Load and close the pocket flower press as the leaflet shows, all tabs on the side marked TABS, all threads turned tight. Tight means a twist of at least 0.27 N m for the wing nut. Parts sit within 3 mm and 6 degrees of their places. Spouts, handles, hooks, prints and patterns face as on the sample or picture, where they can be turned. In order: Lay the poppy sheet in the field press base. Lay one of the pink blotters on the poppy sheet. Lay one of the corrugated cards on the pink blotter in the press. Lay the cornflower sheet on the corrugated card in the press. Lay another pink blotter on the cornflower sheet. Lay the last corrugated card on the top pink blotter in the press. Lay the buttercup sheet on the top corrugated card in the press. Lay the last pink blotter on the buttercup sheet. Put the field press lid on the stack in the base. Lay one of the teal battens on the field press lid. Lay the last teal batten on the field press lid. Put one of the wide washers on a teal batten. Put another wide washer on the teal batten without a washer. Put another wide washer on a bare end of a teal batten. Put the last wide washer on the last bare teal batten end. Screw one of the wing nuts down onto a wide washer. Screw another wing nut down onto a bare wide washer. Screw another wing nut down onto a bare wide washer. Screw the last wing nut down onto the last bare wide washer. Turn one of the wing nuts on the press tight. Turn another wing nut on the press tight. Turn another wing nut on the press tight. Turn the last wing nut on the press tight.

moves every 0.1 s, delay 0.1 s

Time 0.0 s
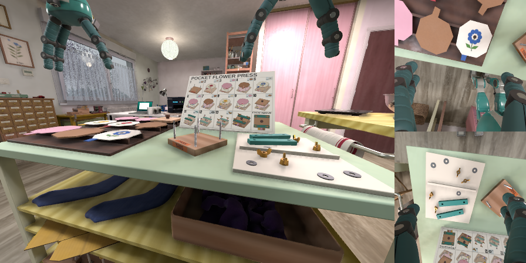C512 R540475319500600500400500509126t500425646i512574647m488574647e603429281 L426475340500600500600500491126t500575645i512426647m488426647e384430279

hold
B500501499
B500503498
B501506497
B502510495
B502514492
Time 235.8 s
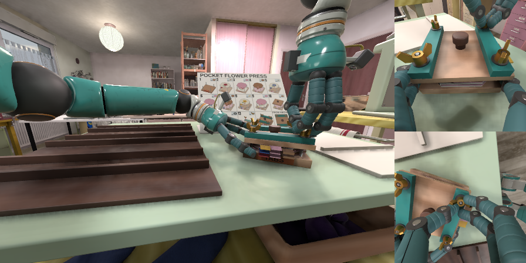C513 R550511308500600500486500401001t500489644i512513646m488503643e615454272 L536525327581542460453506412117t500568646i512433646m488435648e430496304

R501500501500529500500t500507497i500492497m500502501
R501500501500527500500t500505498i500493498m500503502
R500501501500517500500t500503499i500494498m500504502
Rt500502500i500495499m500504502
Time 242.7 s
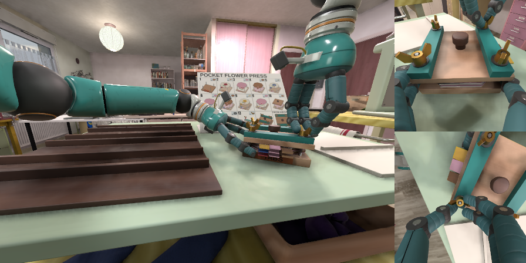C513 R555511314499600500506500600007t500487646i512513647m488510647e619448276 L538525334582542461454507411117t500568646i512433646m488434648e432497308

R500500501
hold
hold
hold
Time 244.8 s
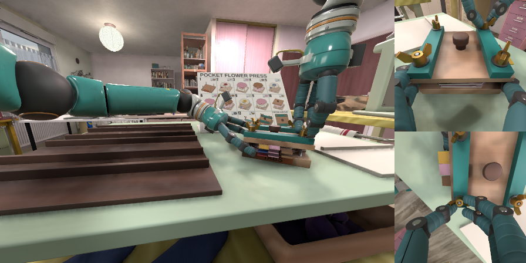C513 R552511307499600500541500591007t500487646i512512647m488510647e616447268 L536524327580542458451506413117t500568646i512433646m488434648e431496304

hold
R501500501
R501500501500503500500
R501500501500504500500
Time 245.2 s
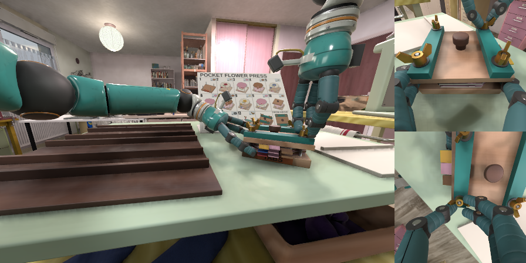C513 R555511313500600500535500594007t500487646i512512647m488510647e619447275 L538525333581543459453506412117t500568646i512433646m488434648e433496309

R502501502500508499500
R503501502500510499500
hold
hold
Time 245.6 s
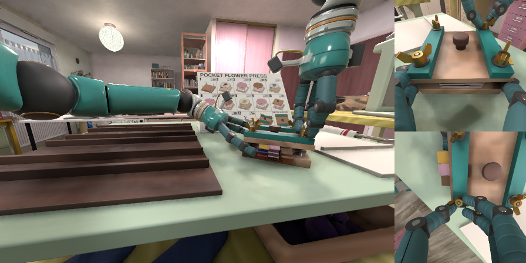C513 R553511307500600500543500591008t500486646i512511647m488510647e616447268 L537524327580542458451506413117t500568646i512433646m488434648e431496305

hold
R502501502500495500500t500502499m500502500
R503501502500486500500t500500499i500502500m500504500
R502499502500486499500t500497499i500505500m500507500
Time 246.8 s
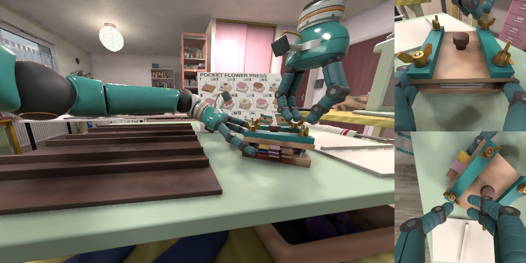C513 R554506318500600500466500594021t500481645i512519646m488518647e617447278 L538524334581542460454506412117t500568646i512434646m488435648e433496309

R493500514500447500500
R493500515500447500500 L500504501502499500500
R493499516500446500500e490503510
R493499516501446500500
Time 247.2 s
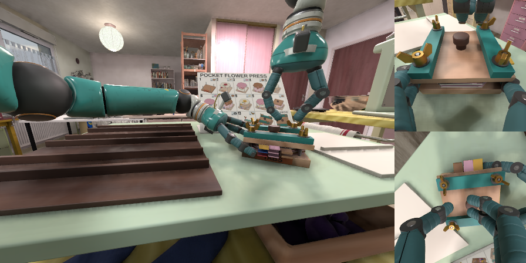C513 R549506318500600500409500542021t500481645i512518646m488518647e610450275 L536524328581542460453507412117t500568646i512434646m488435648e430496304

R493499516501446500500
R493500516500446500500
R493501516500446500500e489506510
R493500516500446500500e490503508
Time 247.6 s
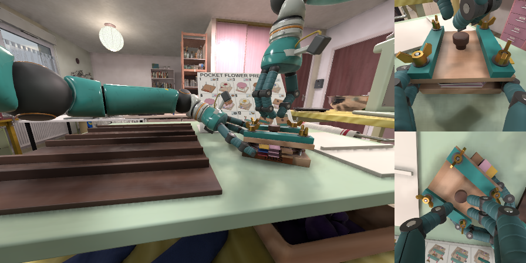C513 R547505331500600500408500460021t500481645i512518646m488518647e608452287 L538525334582542461455507411117t500568646i512434646m488435648e432497308

R493500515500446500500e489504509
R493500515500446500500e489504508
R494501515500447500500e490504507
R494500515501447500500e488504508
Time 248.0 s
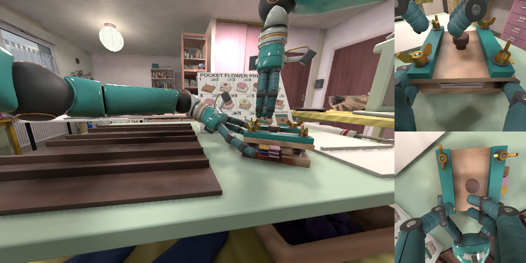C513 R543505332500600500464500407020t500481645i512518646m488518647e600454284 L536524328581542460453507412117t500568646i512433646m488435648e430496304

R494500515501449500500e489504507
R494500512500458500500
R496501509500470500500
R498500505500484500500
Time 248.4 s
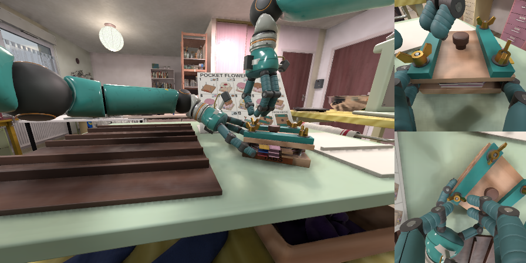C513 R540505337500600500532500405020t500481645i512518646m488518647e595456287 L536524328581542460453507412117t500568646i512433646m488435648e430496304

L500503500
hold
hold
R500502499501492500500
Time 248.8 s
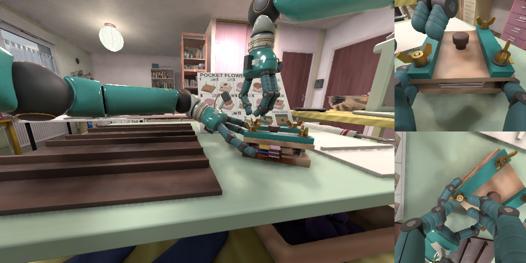C513 R540505338500600500540500408020t500481645i512518646m488518647e594456288 L536524328581542460453507412117t500568646i512433646m488435648e430496304

R499504499501486500500 Lt500467503i500513503m500535502
R499507499500489501500
R499510500500494501500
R500512500 Lt500468503
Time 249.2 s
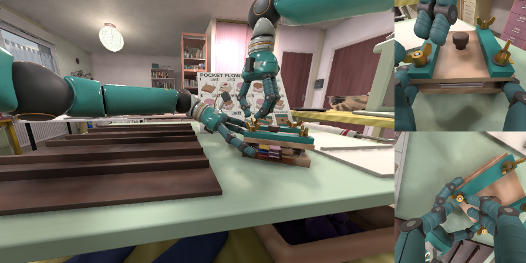C513 R540507338499600500553501415020t500481645i512518646m488518647e594457288 L536524328581542460453507412117t500568646i512433646m488435648e430496304

R500511500
R500507500
hold
hold
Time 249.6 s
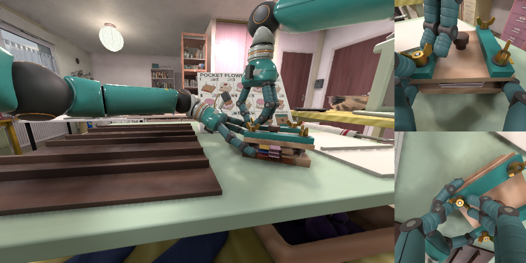C513 R539511338499600500554501416020t500481645i512518646m488518647e595460288 L536524328581542460453506412117t500568646i512433646m488435648e430496304

hold
R500500501500502500500t500505500i500495500m500495500
R500500501500504500500
R500500500500506500500t500505500m500495500
R500500500500509500500t500503499m500497499
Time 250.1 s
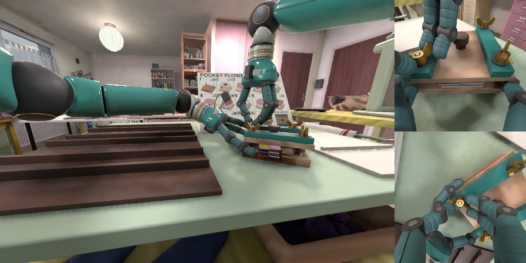C513 R539511338499600501552501414014t500484645i512515646m488515647e595460288 L536524328581542460453506412117t500568646i512434646m488435648e430496304

R500500501500515500500t500512496i500491497m500491497e498496501
R499500502500521500500t500503499i500498499m500498499
R500500502500526500500t500509496i500493497m500494498
R500500501500529500500t500514493i500487495m500491496
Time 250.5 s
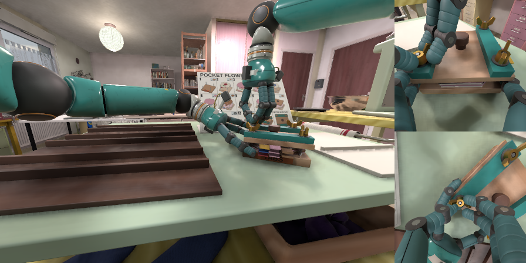C513 R539511338499600501531501405006t500488645i512513646m488509645e595459288 L536524328581542460453506412117t500568646i512434646m488435648e430496304

R500500501500530500500i500487495
R500500501499530500500t500513494m500494498e497495501
R500500501499531500500t500512495i500488496m500499500
R500500502500530500500t500511495i500489496m500501501
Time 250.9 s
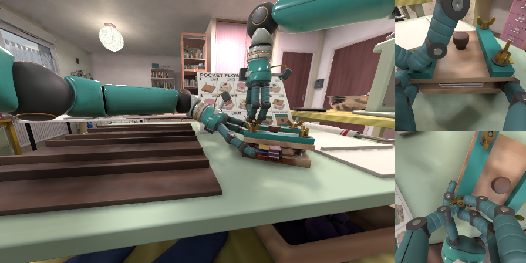C513 R539511339500600500488500401000t500490644i512513646m488501642e594458288 L536524328581542459453506412117t500568646i512434646m488435648e430496304

R500501501500523500500t500509496i500490496
R500500501500515500500t500508497i500491497m500502501
R500500501501512500500t500506498i500492498m500503502
R500500501501512500500t500505498m500503502 L500504501501499499500t500469503i500511502m500534502
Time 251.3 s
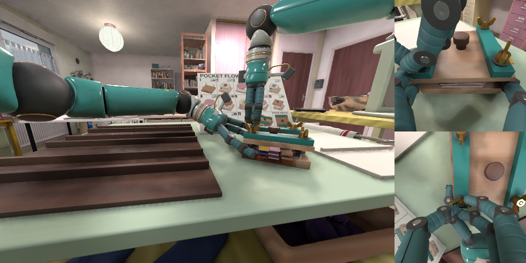C513 R540512339500600500457500410001t500490644i512514646m488502643e593458288 L536525328581542459453506412117t500569646i512434646m488435648e430497304

R500500501500511500500t500505498i500493498m500503501
R500500501500511500500t500504499i500494498m500503501
R500500501500512501500t500503499i500495498m500503501
R500501501500512501500t500502500i500496499m500503502 Lt500470503m500532502
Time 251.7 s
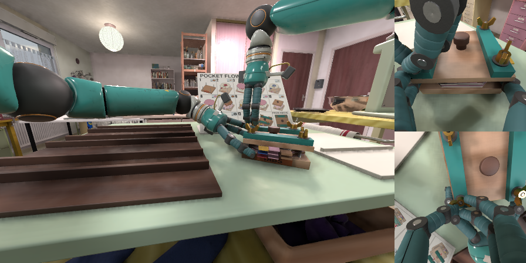C513 R540512339501600500443501418003t500489645i512514647m488505644e593458288 L536525328581542459452506412117t500569646i512434646m488436648e430497304

R500501501500511500500t500501499m500503501
R500501501500511500500t500501500i500497499 Li500509502
R500501501500511500500 Lt500471504m500531503
R500501501500511500500t500501500 Lt500472504m500530503
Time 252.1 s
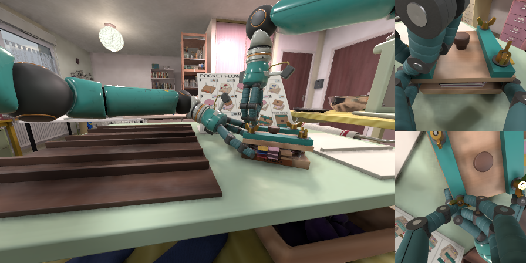C513 R540512340500600500431500427006t500488645i512513647m488509646e593459289 L536525328581542459452506412117t500569645i512434646m488436648e430497304

hold
R500501501500503500500m500501501
hold
Lt500470504
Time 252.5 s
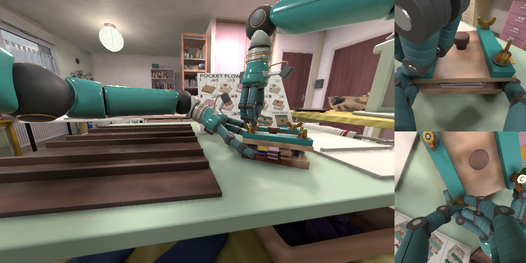C513 R540512340501600500425501434007t500488645i512513647m488510646e593459289 L536525328581542459452507412117t500569645i512434646m488435648e430497304

R500501501500503500500
R500501501500509500500i500498500e502496498
R501501501501516500500
R501500501500519500500
R501501501500520501500
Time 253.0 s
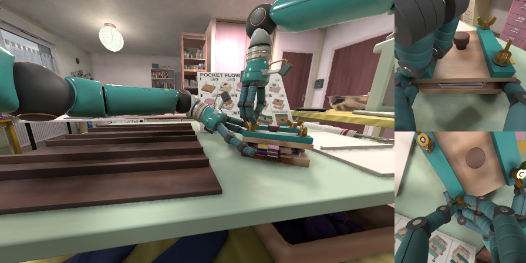C513 R541511346501600501419501441007t500488645i512513647m488510647e596457296 L538525334582542461454507411118t500569645i512434646m488435648e432497309

R501501501500520501500
R501501501500520500500t500501500
R501501501500520500500 Lt500469503m500531502
R501501501500520500500
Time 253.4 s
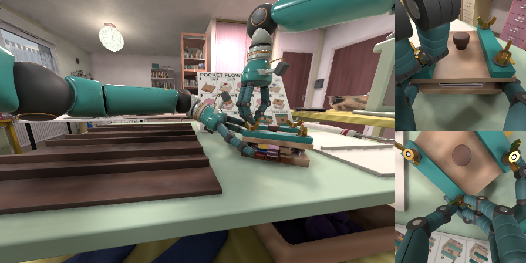C513 R542511346500600500406501465007t500488645i512513647m488510647e596457296 L538524334582542461454507411117t500569645i512434646m488435648e432497308

R501501501500520500500
R501501501500519500500 Lt500470504m500531503
R501501501500519500500e500495499
R501501501500520500500
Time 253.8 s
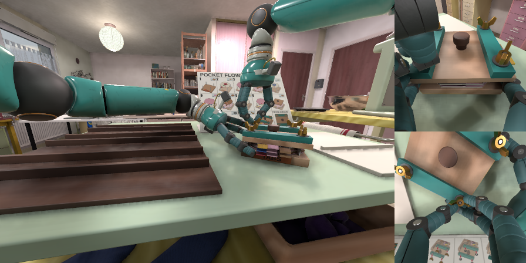C513 R542511346501600500401501489007t500488646i512513647m488510647e596457296 L538524334582542461454507412117t500569645i512434646m488435648e432497308

R501501501501520500500 Lt500471504m500530503
R501501500501520500500
R501501500500520500500
R501501501500520500500
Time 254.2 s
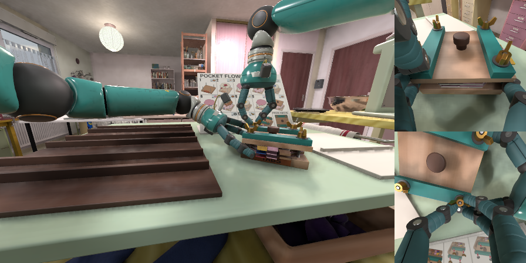C513 R541512340501600500402501521007t500488646i512513647m488510647e594456288 L536525328581542459452507412117t500569645i512434646m488435648e430497304

R501501501500520500500 Lt500469504
R501501500500520500500
R501501500500520500500
R501501500500519500500
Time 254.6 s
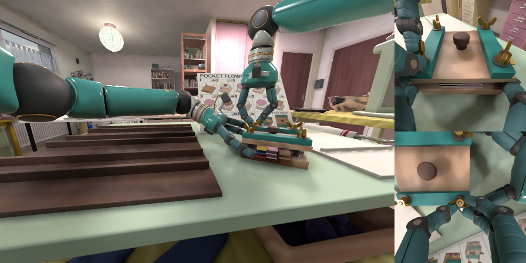C513 R541512340501600500412501547007t500488646i512513647m488510647e594456288 L536525328581542459452507413117t500569645i512434646m488435648e430497304

R501501500500515500500
R500501500500511500500
R500501501500508500500
R500501501500508500500e500495499
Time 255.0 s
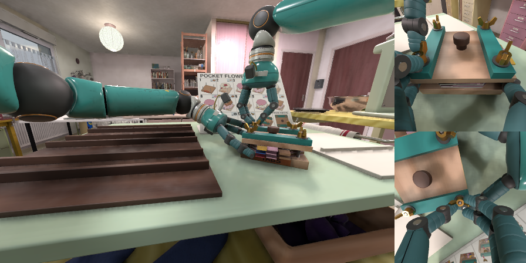C513 R542512340501600499423501564007t500488646i512513647m488510647e594456288 L536525328581542459452507413117t500569646i512434646m488435648e430497304

R500501500501508500500
R501501500501508500500
R500501501500508500500
R500501501500508500500
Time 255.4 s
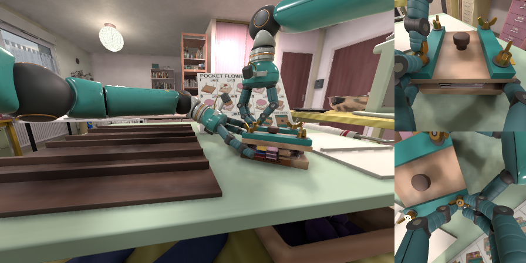C513 R542512340500600500429500570007t500488646i512513647m488510647e594455287 L536525328581542459452507413117t500569646i512434646m488435648e430497304

R500501500500508500500
R501501500500508500500
R500501501500508500500
R500501501500509500500
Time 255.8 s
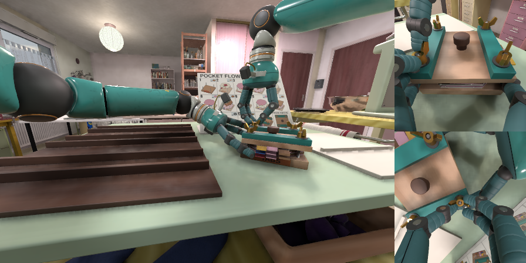C513 R542512339500600499435501576007t500488646i512513647m488510647e594455287 L536525328581542459452507413117t500569646i512434646m488435648e430497304

R501501500500514500500
R501501500500518500500
R501501500501520500500
R501501500501521500500
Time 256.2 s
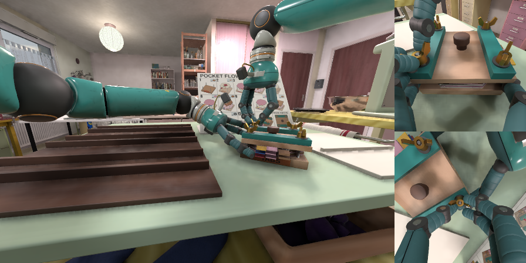C513 R542512339500600499449501586007t500488646i512513647m488510647e595455287 L536525328581542459452507413117t500569646i512434646m488435648e431497304

R500501500500521500500
R500501500500520500500
R500501500500520500500
R500501500500520500500
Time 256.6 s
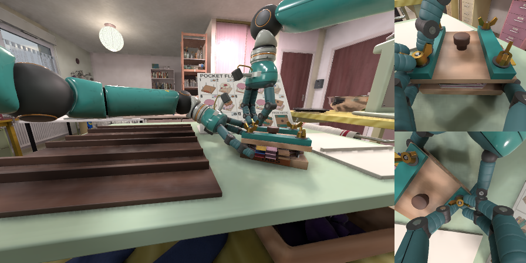C513 R542512339500600500474500597007t500488646i512513647m488510647e595455287 L536525328581542459452507413117t500569646i512434646m488435648e431497304

R500501500500516499500e500495500
R500501500500511499500
R500501501500509500500
R500501501500509500500
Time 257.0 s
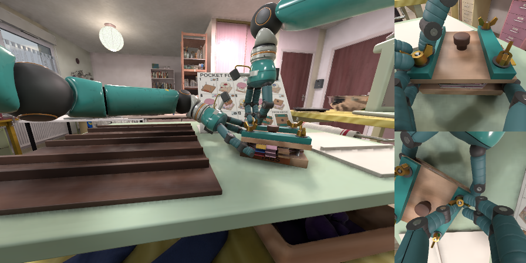C513 R544511345500600499492501600007t500488646i512513647m488510647e598454294 L538525334582542460453507412118t500569646i512434646m488435648e433497308

R500501500500509500500
R500501500500509500500
R500501501500508500500
R500501501500508500500
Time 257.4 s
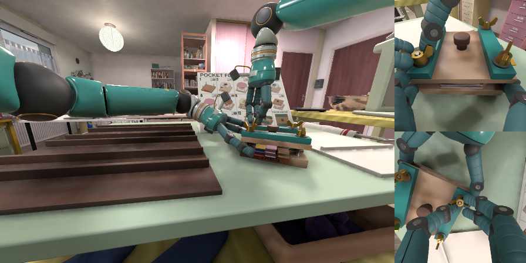C513 R544511345500600499502501600007t500487646i512513647m488510647e598453294 L538525334582542460453507412118t500569645i512434646m488435648e433497308

R500501500500509499500
R500501500500509499500
R500501501500508500500
R500501501500509500500
